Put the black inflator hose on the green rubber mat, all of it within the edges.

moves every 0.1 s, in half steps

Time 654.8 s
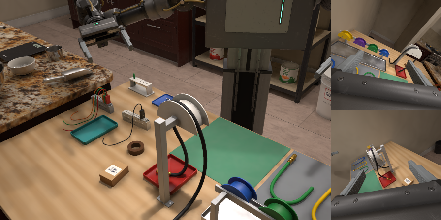C533 R458591466541532415409510460110e428607574 L601602423426520436433472569110e704622479

R500500500500500500496
R507506496502502499500
R520518491505504497488
R539536479511508496500
R558554468518512494489
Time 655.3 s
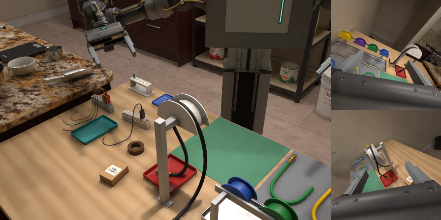C533 R463597463539536415408514464089e427606572 L601602423426520436433473569110e704622479

R566560463517514493500
R563560465517514493500e478444471
R558554468515514494489e472406468
R547544477513512495500e473404467
R533536485510510494500e488456463
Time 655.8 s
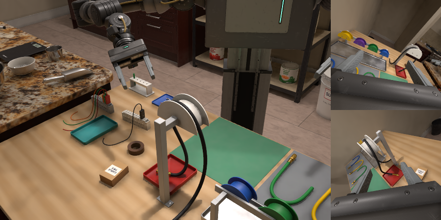C533 R478610455531546417405523478074e421588564 L601602423426520436433472569110e704622479

R529530485509508495500e499518454
R529528483508506498500e506556443
R529528483508506498489
R542542477513508495500
R561558469517512493490
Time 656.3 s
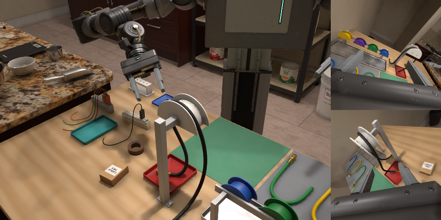C533 R487619450527552419405529487056e423599549 L601602423426520436433473569110e704622479

R572566460519514493500
R568566455519516493493
R556560453514512496500e549542399
R538552454508506498494
R524546453
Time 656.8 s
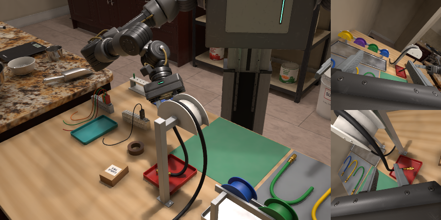C533 R501635438522560423406534499040e435614522 L601602422426520436433472569110e704621479

R516542453502502499500
R511534459
R508524470
R504514484
R501504495498500501497
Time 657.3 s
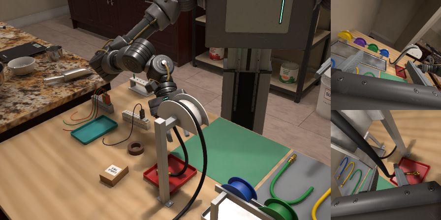C533 R504642430522560423406534500040e442623519 L601602422426520436433472569110e704622479

R499500498500500500497
hold
R500500500
hold
hold
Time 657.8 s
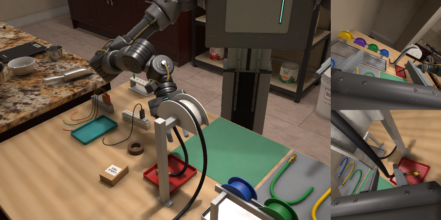C533 R504642430522561424406535500037e442623519 L601602422426520436433472569110e704622479

R498498501500500500464
hold
R500500500
hold
hold
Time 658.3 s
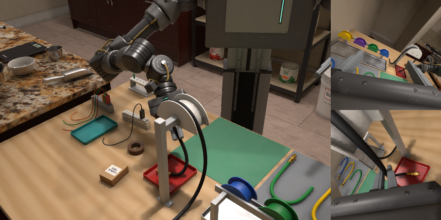C533 R503642430522561424406535500008e442623519 L601602423426520436433472569110e704622479

R499494503498500501500
R496484509498498501500
R491460520499496505500
R484434533498494508500e460420487
R481414542497492511500e444380489
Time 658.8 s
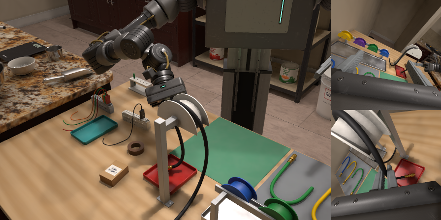C533 R501632434522560423405530497008e438615517 L601602422426520436433472569110e704622479

R477406548500490512500e444360496
R485408541499488514500e460364491
R501416530500484519500e481380476
R522426510499482522500e503396454
R543434491497480527500e527398428
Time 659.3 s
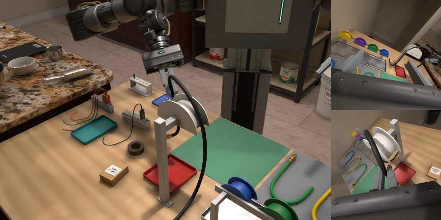C533 R502611442522562425402515484008e430583512 L601602423426520436433473569110e704622479

R556440481497478530500
R559440479497476530500e546398429
R559444479496476528500e546388447
R555444479495478526500e545396459
R550450482497478523500e541416471
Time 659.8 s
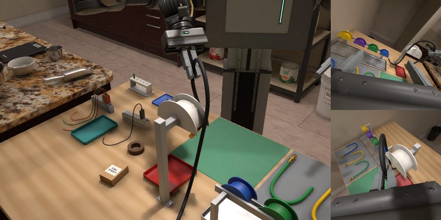C533 R516596436521565427407490464008e442557496 L601602423426520436433472569110e704622479

R541458483497480518500e530434484
R535464484496482514500e519450493
R530468484496482509500e517454501
R529470485496484509500e515456502
R529470485496484509500e515460502
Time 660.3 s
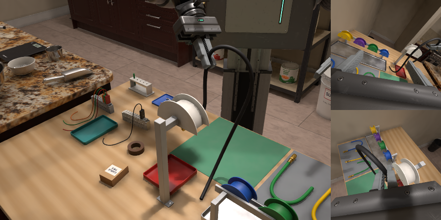C533 R525588432525565429416478450008e448543494 L601602423426520436433472569110e704622479

R530470487496484509500e516468500
R531470486496484509500e516476495
R531470486495484508500
R529470485495482508500
R529470485496484509500
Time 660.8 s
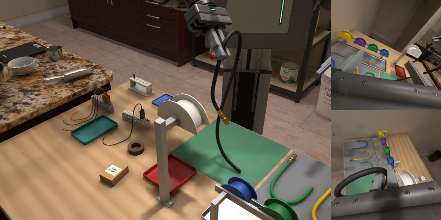C533 R533580428531565431426470439008e453537492 L601602423426520436433472569110e704622479

R529472485496484509500
R524476490497486506500
R517484493498492504500
R508490498498496501500
R502496499
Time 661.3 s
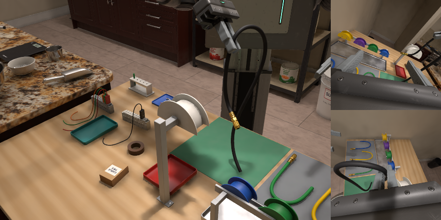C533 R537576426533565432433465434008e456535490 L601602423426520436433472569110e704622479

hold
hold
hold
hold
hold
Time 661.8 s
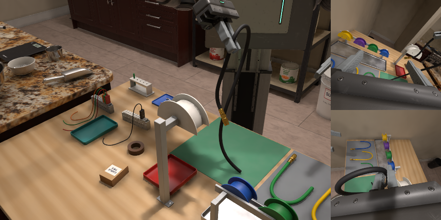C533 R537576426533565432433466434008e456535490 L601602423426520436433472569110e704622479

R499508503501496502500
R497518507500492504500
R493538516499482505500
R488556523494472506500
R485568530492466507500
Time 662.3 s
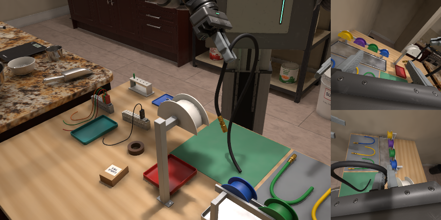C533 R536585429540565436445461426008e451542491 L601602423426520436433472569110e704622479

R483572534492464507500
R484574532492462507500e446572534
R487576533491462505500
R487574533491462505500
R486574536490462506500
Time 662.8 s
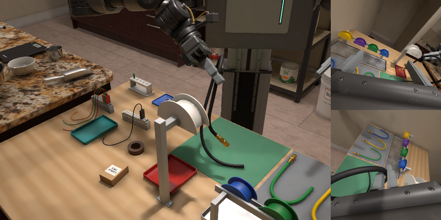C533 R532604438556564447474453416008e438561500 L601602423426520436433472569110e704621479

R484574535490464506500
R485574534490464503500
R492574526490466503500
R505574516490468503500
R529574494493474504500e516542476
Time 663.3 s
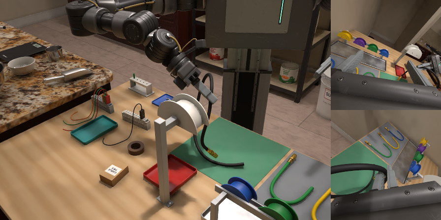C533 R531623444568562460501445417008e432577507 L601602423426520436433473569110e704621479

R552576474495482503500e537540448
R567576460495486503500
R571574458497488502500
R570574465497488502500
R569580480497488502500
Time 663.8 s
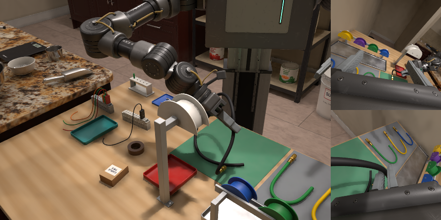C533 R548643435571562467514442420008e444589492 L601602422426520436433472569110e704622479

R566586498498488501500
R565588512501486502500
R562588522501486502500
R557582522501488502500
R542564519501490502500
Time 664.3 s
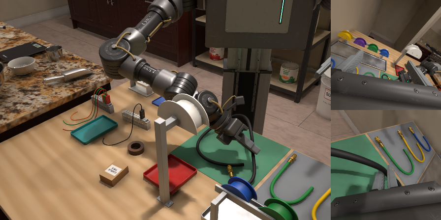C533 R563665438574563476524443422008e458604485 L601602423426520436433472569110e704622479

R528540511
R513518506498496501500
hold
R498500501
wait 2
R502500499502500499530
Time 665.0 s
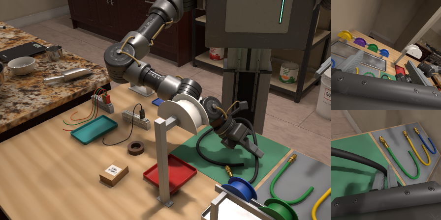C533 R566668439574563477526442423008e461607484 L601602423426520436433472569110e704622479

R500498500503502501538
R494500506503500505500
R485500514503498510540
R472502524506496518531
R461500532508496525524
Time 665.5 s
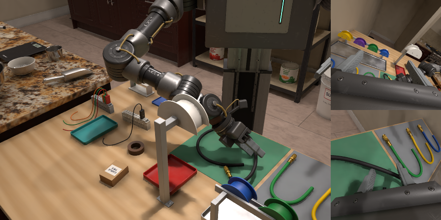C533 R563668442570569480530446421061e461604483 L601602423426520436433472569110e704622479

R455498534509494532500
R452494533509494532500e503438477
R450484530508496530500
R451470527506498522500
R453450523504504507500
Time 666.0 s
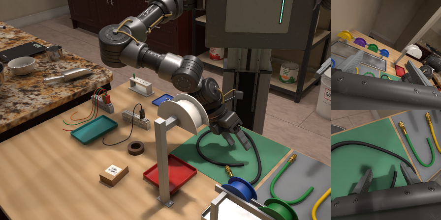C533 R551665450552585487545461420070e459590480 L601602422426520436433472569110e704622479

R455430522500510493500
R457414521499514482500
R458410520496516477500
R462408518496518474500
R465416516497516476500
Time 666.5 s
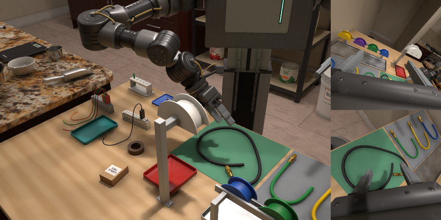C533 R540644455561576479528454416070e442582494 L601602423426520436433472569110e704622479

R474434511498512480500
R482456508497508488500
R493478504
R497492499
hold
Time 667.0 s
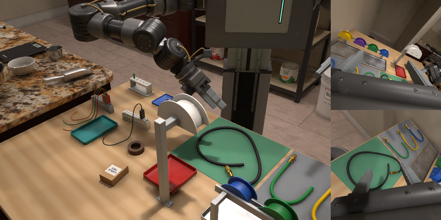C533 R536634457566570473518451415070e435579504 L601602423426520436433472569110e704622479

R500500500
hold
hold
hold
hold
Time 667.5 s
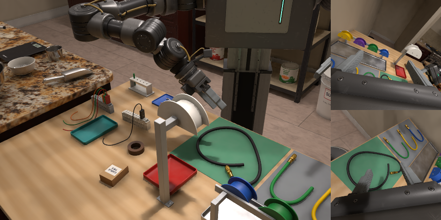C533 R535634457566570473518451415070e435579504 L601602423426520436433472569110e704622479

hold
hold
hold
hold
hold
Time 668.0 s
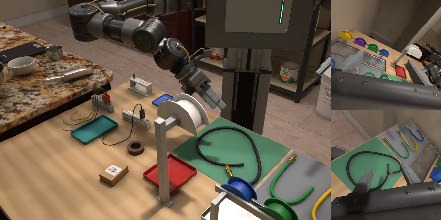C533 R536634457566570474518451415070e435579504 L601602423426520436433472569110e704622479

done
